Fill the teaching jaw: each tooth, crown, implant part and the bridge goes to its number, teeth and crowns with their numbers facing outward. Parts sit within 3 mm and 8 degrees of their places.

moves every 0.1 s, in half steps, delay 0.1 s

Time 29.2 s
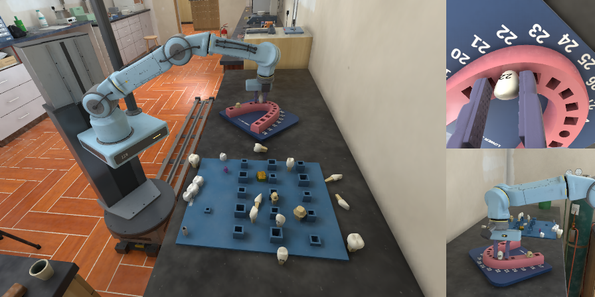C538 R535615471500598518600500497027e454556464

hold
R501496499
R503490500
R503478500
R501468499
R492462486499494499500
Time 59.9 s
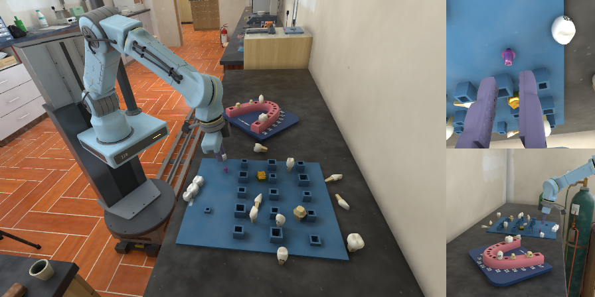C538 R490611374517598497515500599021e416529413

hold
hold
R510506499
R517514497
R514522497
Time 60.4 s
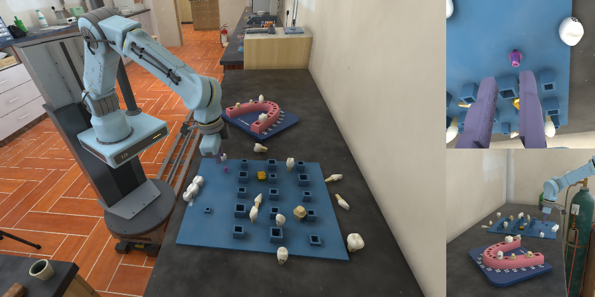C538 R490612373517599497515500599021e417530412

R507526499
R506528500
R506528500
R504524499
R503520497
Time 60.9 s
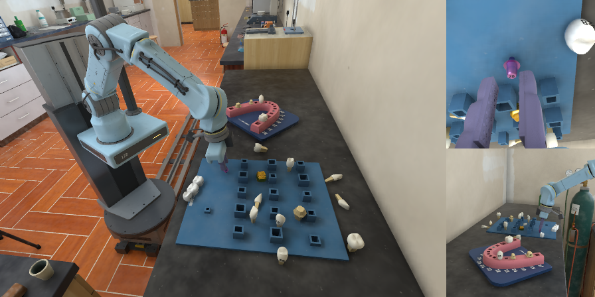C538 R492619373517599497515500599021e420534411

R501516496
R500510494
hold
hold
R500500500500500500479
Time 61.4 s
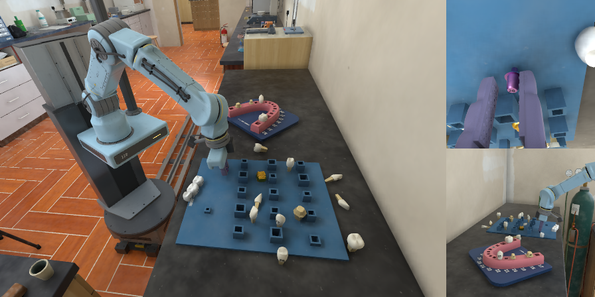C538 R493622372517599497515500599021e421536409

hold
hold
hold
hold
hold
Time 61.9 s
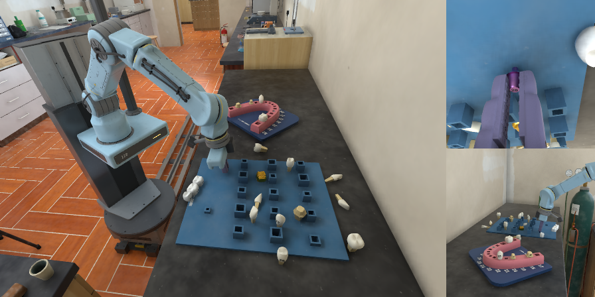C538 R493622372517599497515500599010e421536409

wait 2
R500494500
R501488501
R507482510
R515480521500498500500
R526478541500496500500
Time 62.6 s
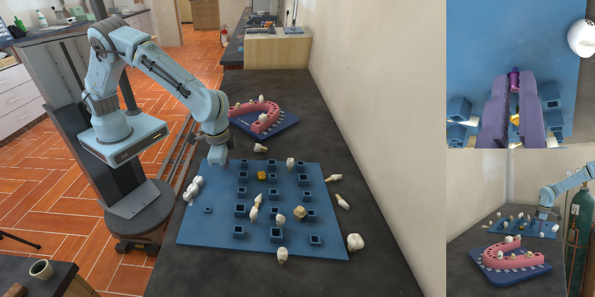C538 R494619373517599497515500599009e421535410

R539480560500496500500
R551478579500494500500
R558476589500494500500
R561474597500494500500
R562474598500494500500
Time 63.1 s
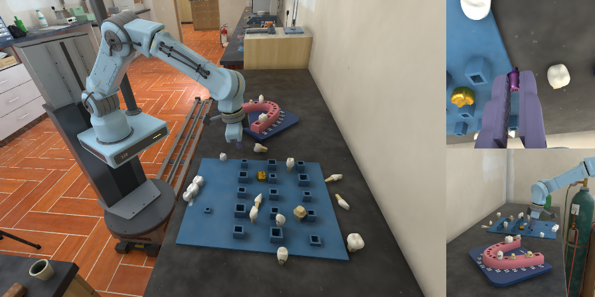C538 R506613393517599498510500599009e426533420

R564474600501494499500
R565474601501494499500
R564474600500494500500
R564478600500494500500
R564486600500494500500
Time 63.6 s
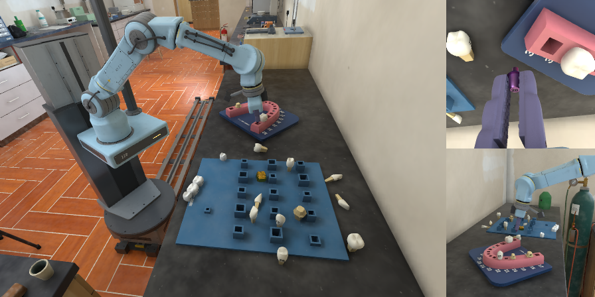C538 R524606421517598499505500600009e436536434

R564496600500494500500
R559512593501494499500
R557522587501494499500
R543524567500494500500
R526516541
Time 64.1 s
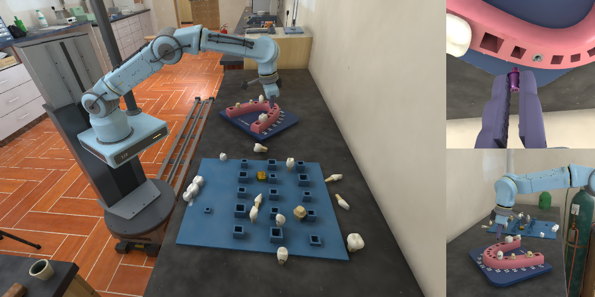C538 R540608446517598500499500600009e449549448

R512506519
hold
R500500500
R500500500
R500502500
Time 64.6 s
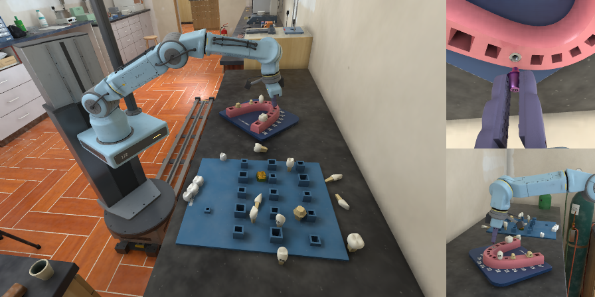C538 R543609450518598500498500600009e453554452

R499512499
R501522499
R501522499
R500518500
R500512500
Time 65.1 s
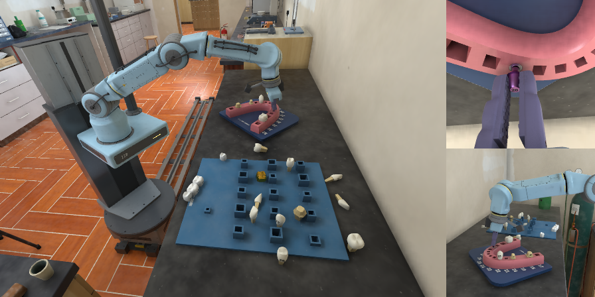C538 R543613450517598501498500600009e453555452

R500510500
hold
hold
hold
R500502500501500501510
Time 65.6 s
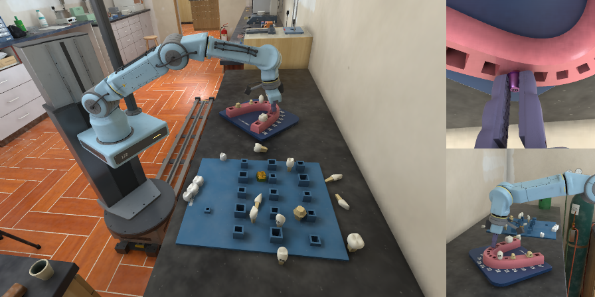C538 R543615450518598500498500600009e453555451

R500502500501500501508
R500502500500500500500
hold
R500498500
R500494503
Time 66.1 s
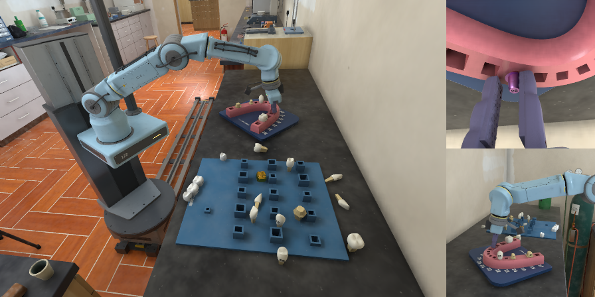C538 R543615450517599501498499600018e453555451

R500484503
R497472500
R486466486503504503500
R471468464506512509500
R453478440508518514514
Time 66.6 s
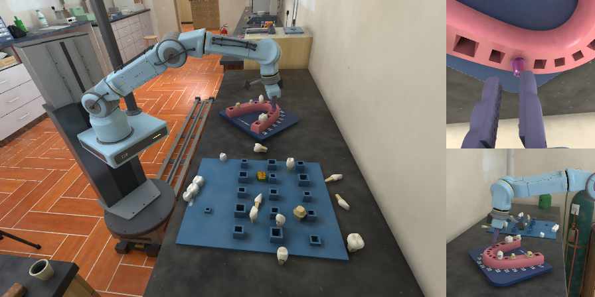C538 R541609448516599502500498600018e452553451

R437488421510522519500
R431496411511524520500
R424504404510528521500
R424508404508528523500
R424508404507526524500
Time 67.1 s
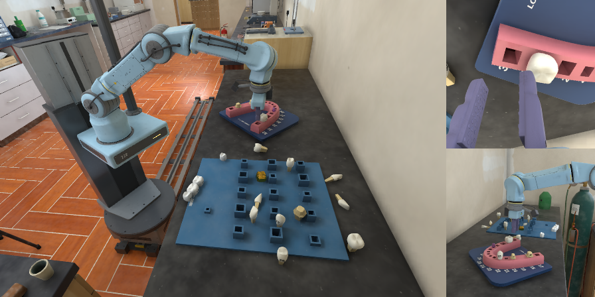C538 R522607425499600509525492597032e445545439

R424512404507526524500
R424514404507528524500
R426516407505526526500
R429520410502524525500
R440518424501520521500
